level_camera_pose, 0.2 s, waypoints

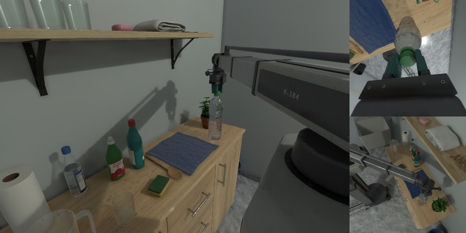R 248 282 1037, 0 100 0, 79 0 62, 35. Base. Camera 608, -1 39 92, 100 4 0
R562570509500600500579500562035 B500500500

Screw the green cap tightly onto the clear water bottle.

R562571509500600500579500562000
